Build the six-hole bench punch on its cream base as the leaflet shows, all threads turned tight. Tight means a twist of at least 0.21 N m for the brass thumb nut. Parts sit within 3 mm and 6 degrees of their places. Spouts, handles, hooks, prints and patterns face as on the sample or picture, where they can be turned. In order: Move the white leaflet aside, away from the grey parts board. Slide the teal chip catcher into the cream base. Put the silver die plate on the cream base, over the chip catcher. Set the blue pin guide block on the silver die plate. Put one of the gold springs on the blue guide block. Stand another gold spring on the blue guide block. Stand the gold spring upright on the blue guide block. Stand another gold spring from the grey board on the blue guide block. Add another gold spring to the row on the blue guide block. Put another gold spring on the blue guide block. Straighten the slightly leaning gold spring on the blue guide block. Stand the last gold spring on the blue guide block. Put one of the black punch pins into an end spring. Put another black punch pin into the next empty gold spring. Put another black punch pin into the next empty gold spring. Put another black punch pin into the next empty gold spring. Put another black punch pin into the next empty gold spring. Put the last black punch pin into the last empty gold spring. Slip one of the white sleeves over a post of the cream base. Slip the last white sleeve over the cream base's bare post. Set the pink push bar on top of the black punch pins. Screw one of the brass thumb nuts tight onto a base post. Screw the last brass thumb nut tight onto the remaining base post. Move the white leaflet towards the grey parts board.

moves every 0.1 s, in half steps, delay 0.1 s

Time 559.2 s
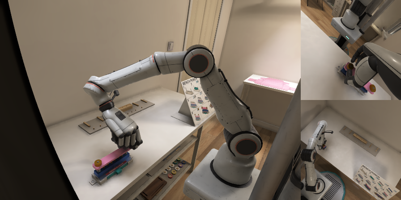C524 R479630408500600500590501455019t524538654i525594657m509562605r486557592l469557583e542528402

R504500498500424500500
R506500499503412500500l501499501
R504498501503408500500
R504496501503406500500
R504498501503404500500
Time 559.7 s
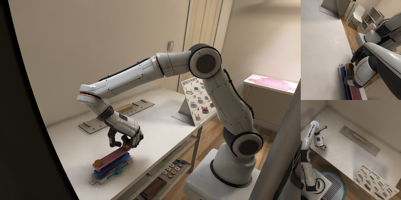C524 R479630408499600499597501526018t524538654i525594657m509562605r486557594l470555584e544526393

R503498500503404500500
R503498500502404501500
R504496501502402501500
R503496502502404501500
R502496501502404501500
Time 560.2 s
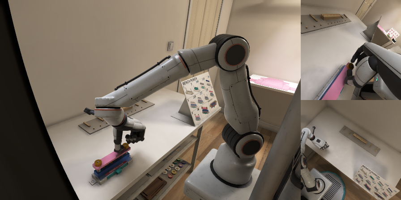C524 R479630409500600499540501592018t524538654i525594657m509562605r486557594l470555585e561516388

R502498501502406501500
R504498501500404503500
R504498501500408503500
R504496501500420503500
R502496501500432503500
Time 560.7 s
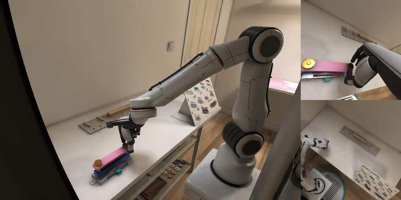C524 R479630409501600500454500589018t524538654i525594657m509562605r486557594l470555585e585510391

R502496501499450504500
R502498501499470504500
R502498501500488503500
hold
hold
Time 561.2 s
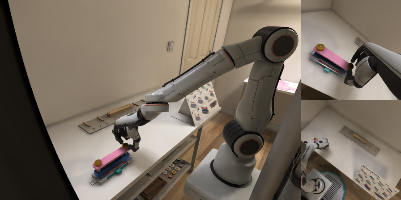C524 R479630409499600500423499563018t524538654i525594657m509562605r486557594l470555585e595509392

hold
Rt500505500i500495500
hold
Ri500495500
Rt500502500i501495500
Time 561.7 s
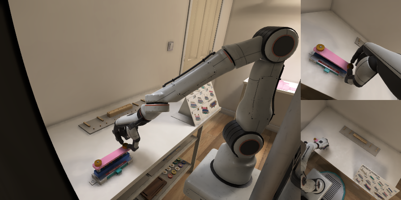C524 R479630409499600500423499564012t524542654i525590657m509562605r486557594l470555585e595509392

Ri501495500
Rt500502500i500500499
Rt500499500i500499499
Rt500503499i500495498m500500499r500500498l500501498
Rt501507497i502490496m500500495r500500496l501500496
Rt501510496i502488495r500500496l501501496
R503500500500506500500m500500495r500500496l501501496
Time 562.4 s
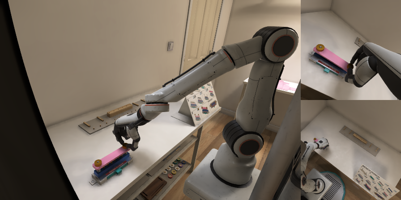C524 R479630409499600500423499564009t525544654i525587656m509562603r486557592l470556583e595509392

R503500500498520499500t501510496i502488495m500500496r500500496l501501496
R504500501498540499500m500500496r500500496
R506500499500556500500m500500496r500501496l500501497
R504502498500568500500m500500496r500501496l500501497
R504502498500572497500m500500496r500501496l500501497
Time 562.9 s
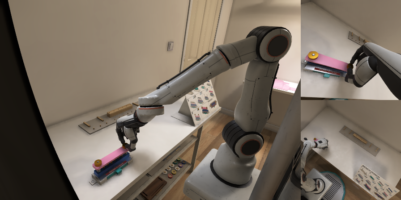C524 R479630409499600500448500585009t525545654i526587656m509562595r486557585l470557576e590509392

R504502498500574497500m500500496r499501496l500501497
R504502498501574498500
R502502497500574500500m500501497r499502498l500501498
R501502498498574499500
R501502498500574497500
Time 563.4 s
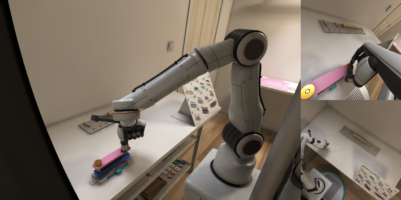C524 R480630409498600500514500599009t525544654i526586656m509562590r486559580l469559573e571513389

R501502498500576497500t501511496m500501499r500502499
R501502498498574499500
R501502498498574499500
R501502498498574499500
R501502498498574499500
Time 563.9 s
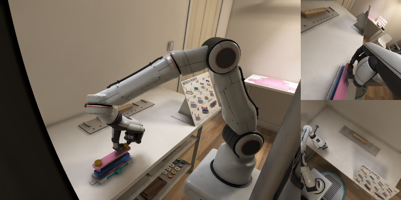C524 R480630409499600500574500567010t524544654i526586657m509564589r486561579l469559572e553520389

R501502498498574499500
R500502500498574499500
R500502500500574500500
R500502500499574502500
R500502500497572500500
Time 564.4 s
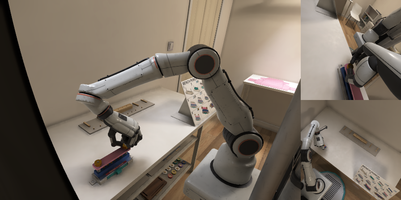C524 R479630408500600501599500512010t524544654i526586657m509564589r486561579l469559572e543527395

R500502500497570500500
R500502503497562500500
R500500503499548502500
R502500501500532500500
hold
